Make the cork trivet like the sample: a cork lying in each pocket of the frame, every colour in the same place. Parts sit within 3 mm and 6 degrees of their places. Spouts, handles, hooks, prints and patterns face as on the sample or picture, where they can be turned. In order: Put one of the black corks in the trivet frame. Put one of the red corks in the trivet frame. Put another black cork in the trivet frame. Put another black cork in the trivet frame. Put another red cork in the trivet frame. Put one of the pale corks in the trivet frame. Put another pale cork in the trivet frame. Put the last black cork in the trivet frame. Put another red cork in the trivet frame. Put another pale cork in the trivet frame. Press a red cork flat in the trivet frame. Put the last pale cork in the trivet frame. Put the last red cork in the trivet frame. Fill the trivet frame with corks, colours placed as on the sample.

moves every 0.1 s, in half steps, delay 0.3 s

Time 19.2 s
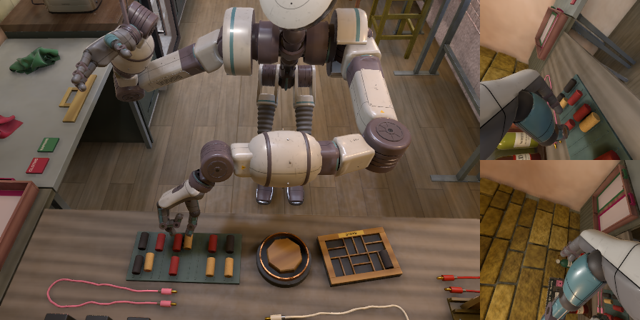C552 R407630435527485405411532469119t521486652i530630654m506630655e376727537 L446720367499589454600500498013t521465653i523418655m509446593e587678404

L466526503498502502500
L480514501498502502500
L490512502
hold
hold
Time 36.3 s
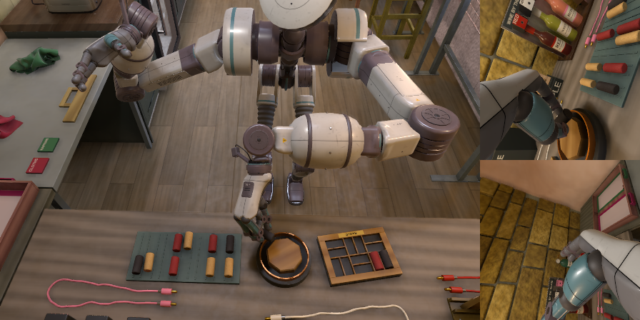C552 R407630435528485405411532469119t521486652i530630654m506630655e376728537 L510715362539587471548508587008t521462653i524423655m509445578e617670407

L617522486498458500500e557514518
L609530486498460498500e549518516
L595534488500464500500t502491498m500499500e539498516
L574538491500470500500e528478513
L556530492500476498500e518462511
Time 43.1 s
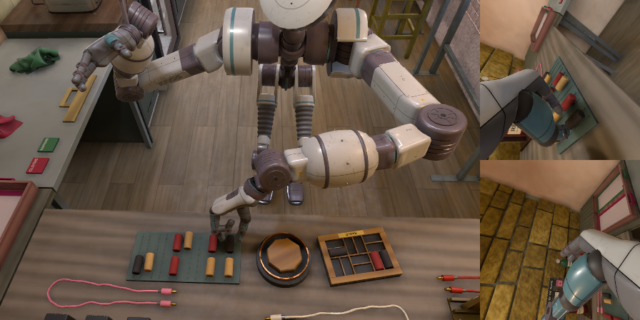C552 R407630435527485405411532469119t521486652i530630654m506630655e376727537 L484728365499589455600499496014t522466653i523418655m509446592e621671408

L500502500
L500514502
L498528502
L500536502
L500536500
L500528500e502508500
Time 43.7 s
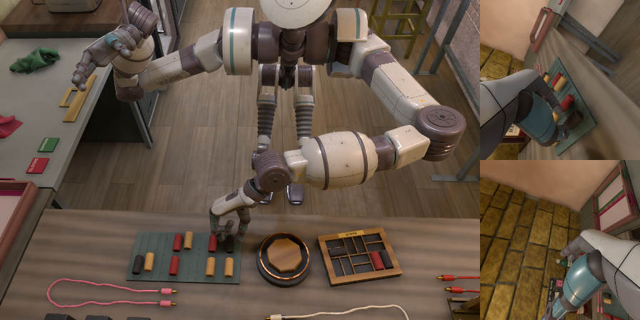C552 R407630435527485405411532469119t521486652i530630654m506630655e376728537 L483730366498590456600500495014t522466653i523418655m509446592e621672408

L500518500
hold
hold
L500500500
hold
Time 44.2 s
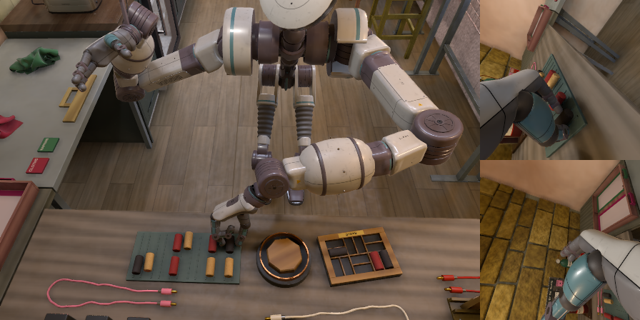C552 R407630435527485405411532469119t521486652i530630654m506630655e376727537 L483737366498590456600500495014t522466653i523418655m509446592e620676408

Lt500498500i500503500
Lt500495500i501506500
Li501506500
Lt500496500i501506500
Lt500499499i500503499
Lt500496499i500506498m500500499
Lt500492498i501509497m500500496
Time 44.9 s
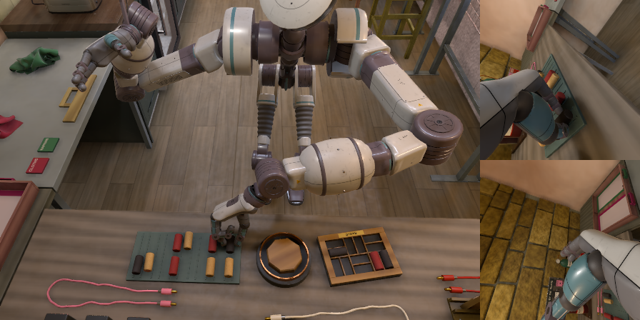C552 R407630435527485405411532469119t521486652i530630654m506630655e376728537 L483737366498590456600500495009t522463653i524422655m509446593e620676408

Lt501490497
L500498500t501490498i501509498m500500496
L500490500m500500496
L500478500m500500496
L504460498m500500496
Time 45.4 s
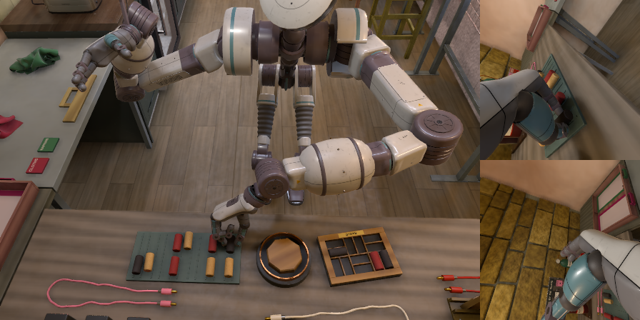C552 R407630435527485405411532469119t521486652i530630654m506630655e376728537 L483737366498590456600500495007t521462653i524424655m509446589e620676408

L512446496500498502500
L532436491500496502500m500500496
L556436488500496502500e553466518
L581442479500494504500e569470525
L597456476500494504500m500499497e583482531
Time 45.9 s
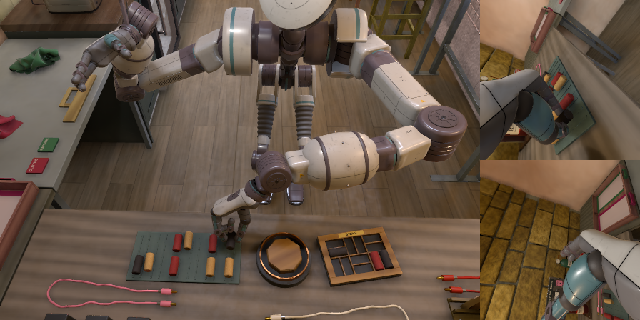C552 R407630435527485405411532469119t521486652i530630654m506630655e376728537 L484729366498590455600500496007t521462653i524424655m509446584e622673408

L605470472502494504500
L609480472500494504500
L609492470500492504500e584508541
L609498472500492502500e584508545
L609502472502492502500e580510547
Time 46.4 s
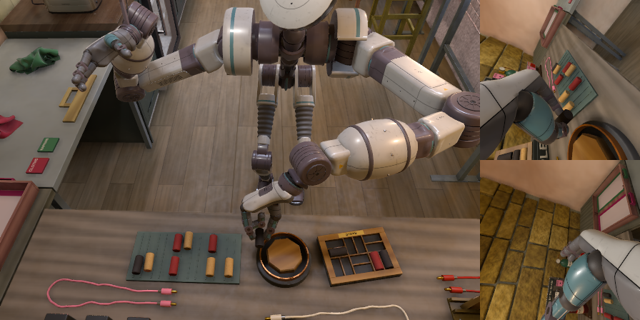C552 R407630435528484405411532469119t521486652i530630654m506630655e376728537 L507716360497589455600504501007t521462653i524424655m509445579e640668415

L611508472502494502500e578520549
L609516470500494504500e574522551
L605528472500492504500e568524551
L593536476e556526544
L577538479500494502500e543524536
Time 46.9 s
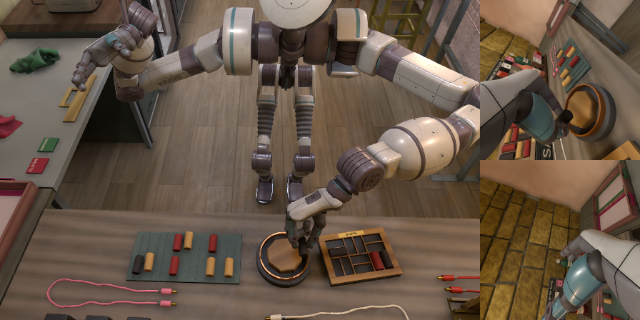C552 R407630435528484405411532469119t521486652i530630654m506630655e376728537 L535716353497589455600507507007t521462653i524424655m509445579e661671427

L557538484e531518527
L543530488500496500500
L528522493
L516514497500498500500
L506506498
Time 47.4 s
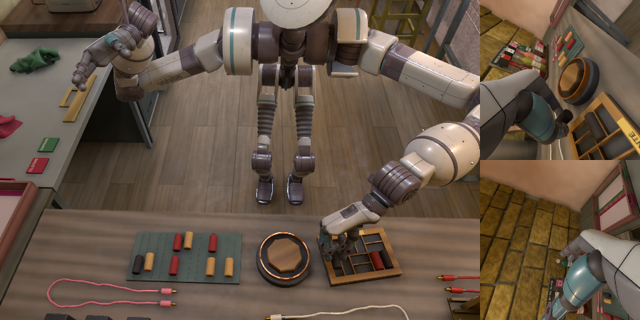C552 R407630435527485405411532469119t521486652i530630654m506630655e376728537 L554724348496589455599510512007t521462653i524424655m509445579e674677437

hold
hold
hold
L498510502500496500500
L494520502500494500500
L494528502
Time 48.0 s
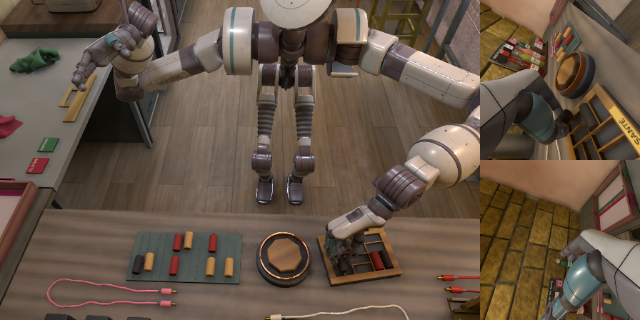C552 R407630435527485405411532469119t521486652i530630654m506630655e376728537 L558727347497589455599510513007t521462653i524424655m509445579e676679439

L498524500500498500500
L500520500
L500512500
L500506500
hold
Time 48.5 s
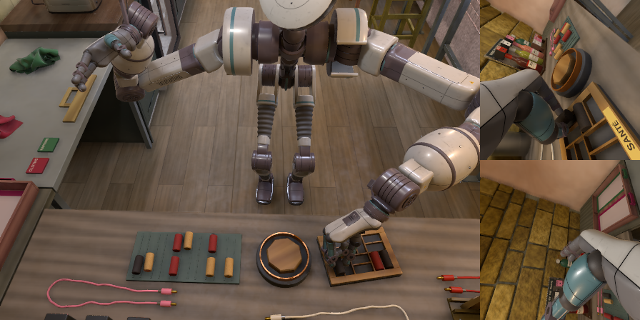C552 R407630435527485405411532469119t521486652i530630654m506630655e376728537 L558733347498589455598510516007t521462653i524424655m509445579e676680439

hold
Lt502493498i501507498
Lt500498499i500502499
Lt500501500i500499500
hold
Lt500501500i500499500
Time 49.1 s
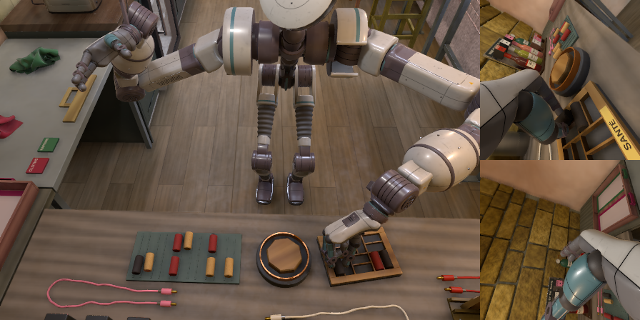C552 R407630435527485405411532469119t521486652i530630654m506630655e376728537 L558734347498589455598510516008t522462653i524424655m509445579e676681439

Lt500501500i500499500
Lt500503500i500497500
Lt500504500i499496500
Lt500503500i499496500m500500502
Lt501500500m500500507
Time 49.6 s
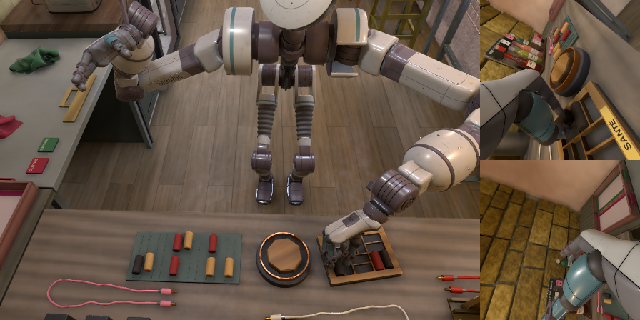C552 R407630435527485405411532469119t521486652i530630654m506630655e376728537 L558734347498589455598510516011t521464653i523422655m509445579e676681439

Lt500499500m500501506
L498490500m500503506
L498478500t500499500i500501500m500500507
L490462502
L480452501e486474487
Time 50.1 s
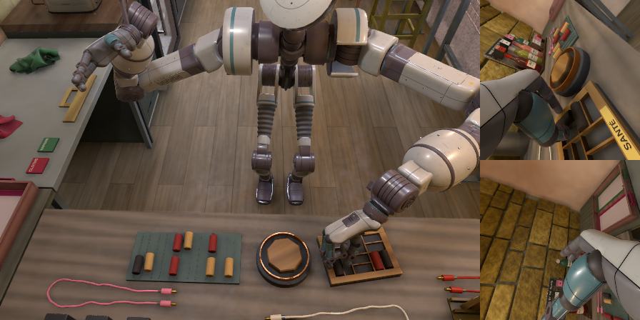C552 R407630435527485405411532469119t521486652i530630654m506630655e376728537 L558734347498589455598510516015t521467653i523417655m509446585e676681439

L456446502500502500500m499500503e475470477
L432448501500504498500e459470464
L410456503500506498500e442476452
L396468504500506496500e432476447
L390480504e424482445
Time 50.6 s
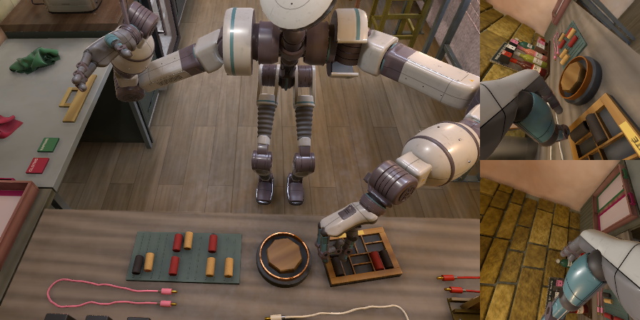C552 R407630435527485405411532469119t521486652i530630654m506630655e376728537 L553724347498589455598510515014t521466653i523418655m509446591e674677436

L388484504498504498500e418480447
L388494504498506498500e414486449
L386492504498506498500e412486453
L388500504498506498500e408494454
L386496504498506498500e407488460
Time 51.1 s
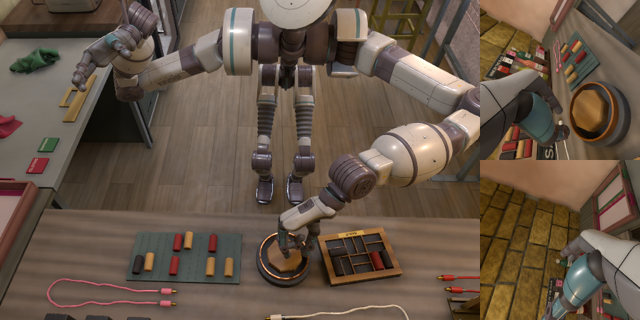C552 R407630435527485405411532469119t521486652i530630654m506630655e376728537 L525716348498589455599507511013t521466653i523418655m508446593e656671423

L388500506498506498500e405488464
L388498504498506498500
L390504504498506498500
L388506504498506498500e399498476
L388508504498506498500e395498480
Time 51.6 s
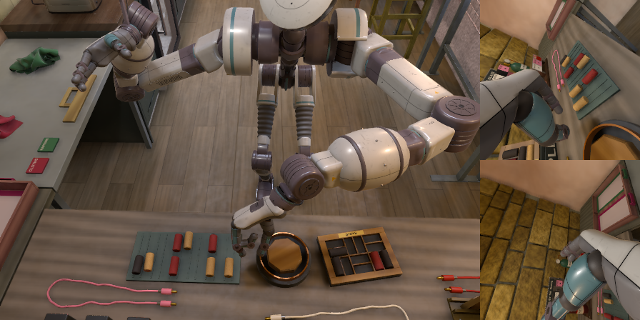C552 R407630435527485405411532469119t521486652i530630654m506630655e376727537 L496716349498589454600505505013t521466653i523418655m508446593e631668412

L388510506498506498500e393502484
L390522506500506498500e392512488
L394528504498504498500e398512494
L408536502498504498500e410514499
L422538503498504500500
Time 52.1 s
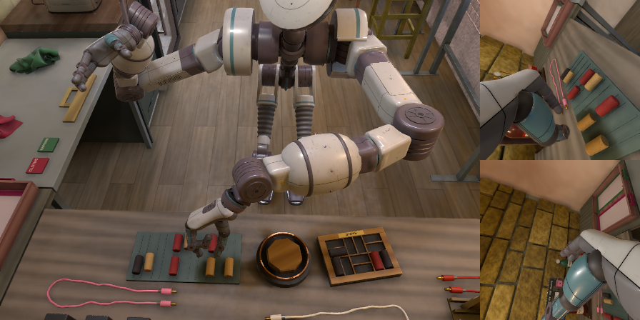C552 R407630435527485405411532469119t521486652i530630654m506630655e376727537 L467718350499589454600502500013t521466653i523418655m508446593e604668406

L442538502498504500500
L458532500
L474522499498502500500
L486514499
L494506502
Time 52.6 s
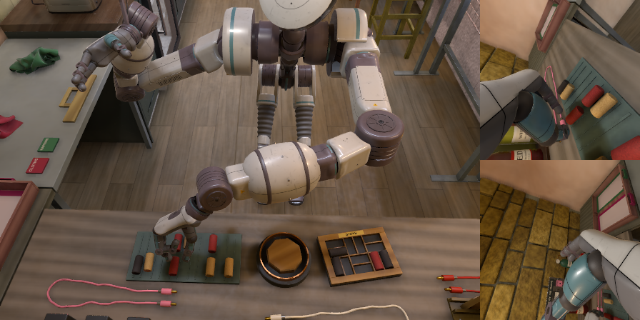C552 R407630435527485405411532469119t521486652i530630654m506630655e376727537 L446726350499588453600500497013t522466653i523418655m508446593e582672405

L498502500
hold
hold
L498512500
L498526500500502500500
L498534500e498512500
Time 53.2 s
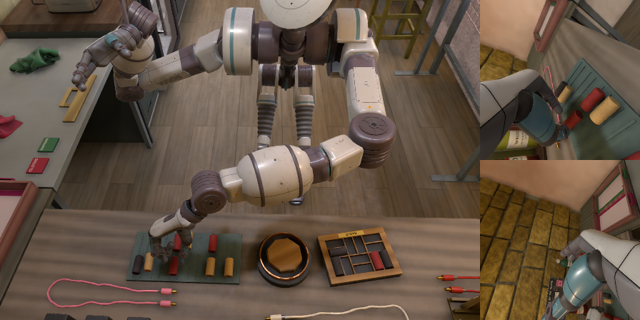C552 R407630435527485405411532469119t521486652i530630654m506630655e376728537 L443729350498588453600500496013t522466653i523418655m508446593e578674405

L498532498
L500524498
L500518500
hold
L500502500
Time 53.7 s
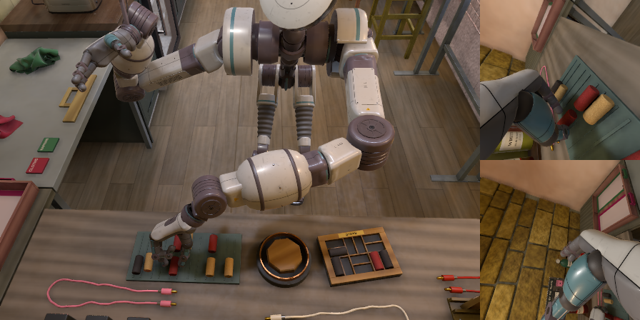C552 R407630435527485405411532469119t521486652i530630654m506630655e376727537 L443734350498588453600500495013t522466653i523418655m508446593e577677405

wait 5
L502500500
hold
hold
hold
Lt500498500i501504500
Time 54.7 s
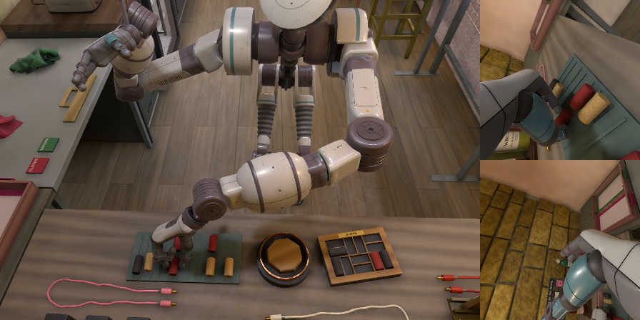C552 R407630435527485405411532469119t521486652i530630654m506630655e376728537 L443737350498588453600500495013t522466653i523418655m508446593e577678405

Lt500495500i501507500
Li501507500
Lt500495500i501507500
Lt500498499i500505498
Lt500495498i501508497m500500498
Lt501491497i502510496m501501496
Lt501490497
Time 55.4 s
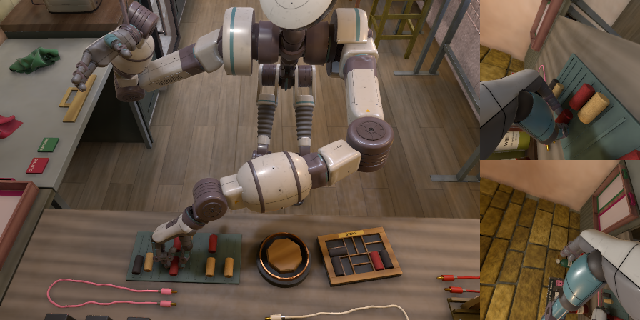C552 R407630435527485405411532469119t521486652i530630654m506630655e376728537 L443737350498588453600500495008t522463654i524423656m508446593e578678405

L500498500m500500496
L500490500m500500496
L500478500m500500496
L504462500m500500496
L512448500
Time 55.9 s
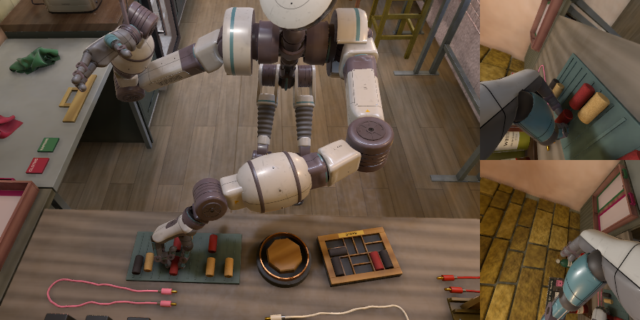C552 R407630435527485405411532469119t521486652i530630654m506630655e376728537 L443737350498588453600500495007t522463653i524424655m509447589e578678405

L534438499500498502500m500500496e536468497
L556436498502496504500e564464498
L582446497502496506500m500500497e586472497
L600458498500496506500m500499498e602480500
L610474496500496506500e612492504
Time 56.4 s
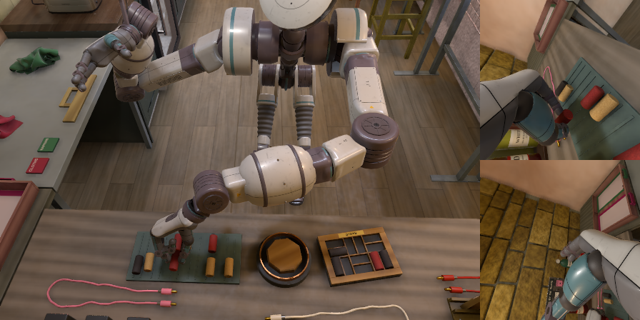C552 R407630435527485405411532469119t521486652i530630654m506630655e376728537 L446727350498588453600500496007t522463653i525425655m509446583e581673405

L610482496500496506500e614496510
L612490496502496506500m500498499e610504514
L612494498502496506500e611506520
L614496496502496504500e607512524
L614498496500496504500e607510530
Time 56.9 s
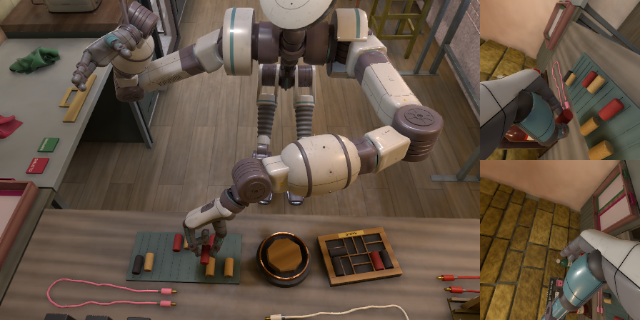C552 R407630435528484405411532469119t521486652i530630654m506630655e376728537 L468717349495588452600505499007t522463653i525425655m509446580e607668406

L612500496500494506500e603512534
L612500498502494506500e603510540
L612500498502496506500e598514544
L614502496500496504500e596516548
L612506496500496504500e592514552
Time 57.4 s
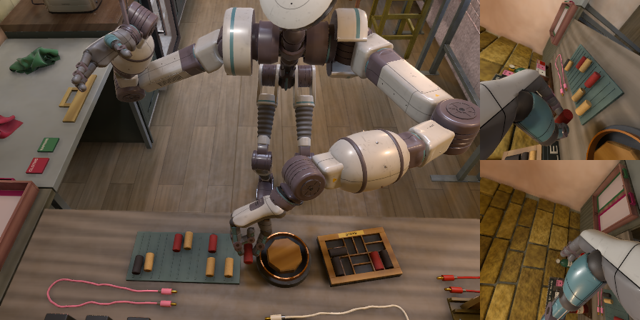C552 R407630435528484405411532469119t521486652i530630654m506630655e376728537 L499715349492587452599511503008t522463653i525425655m509444579e635671413

L612508496502496506500e586516553
L612506496502496506500e586516559
L612514496502494506500t502490498i500509498e582524561
L610518496500494506500e576520563
L608528498500496504500e570522563
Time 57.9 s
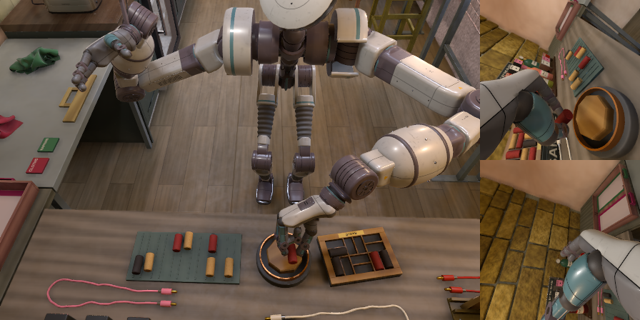C552 R407630435528484405411532469119t521486652i530630654m506630655e376728537 L528716348489587451598517507008t522463653i525425655m509444579e660675426

L596532498500496504500e560522558
L580534497500496504500e548522550
L560534498e531518535
L544528498500498502500e523514527
L528522499e515510519
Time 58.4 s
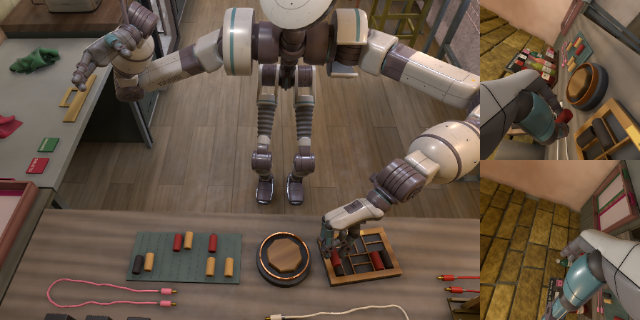C552 R407630435528485405411532469119t521486652i530630654m506630655e376728537 L553720348487586451597521511008t522462653i524424655m509444579e679680442

L516516499e510506510
L506504498
hold
L500500500
hold
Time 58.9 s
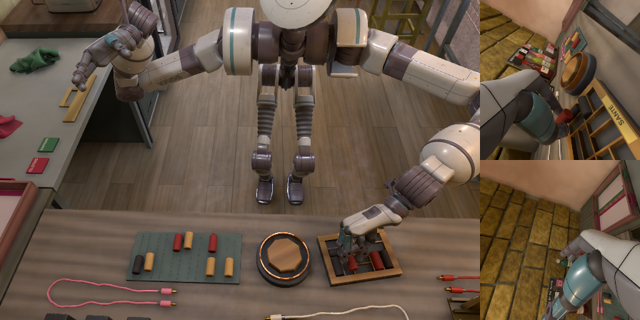C552 R407630435527485405411532469119t521486652i530630654m506630655e376728537 L565727348485586450596524512008t522462653i524424655m509444579e685684448

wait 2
L496506500
L494514502500502502500
L494518502
L498518500500502500500
L500512500
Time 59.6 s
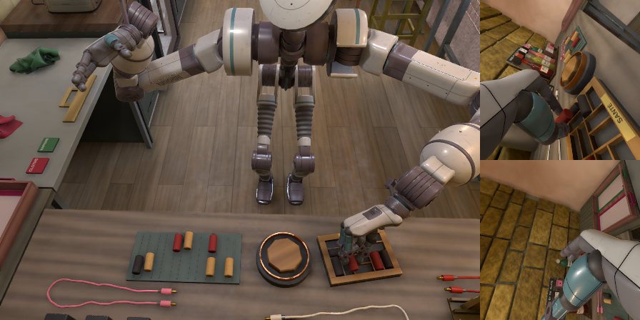C552 R407630435527485405411532469119t521486652i530630654m506630655e376727537 L566728348486586450596524513008t522462653i524424655m509444579e685684448

L500508500
L500504500
L500502500
hold
Lt500491498
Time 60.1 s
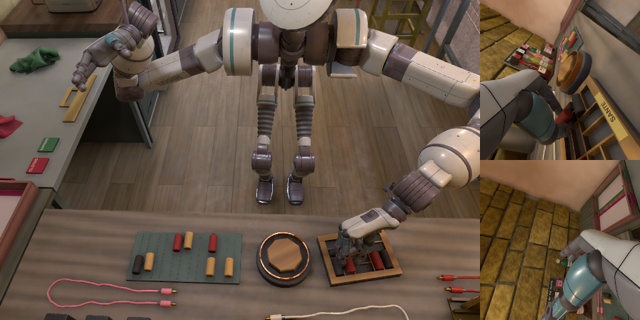C552 R407630435527485405411532469119t521486652i530630654m506630655e376727537 L565732348484586451596524511008t522462653i524424655m509444579e684686448

Lt500493499i501508498
Lt500498499i500503499
Lt501500500i500499500
Lt501500500
Lt501500500i500499500
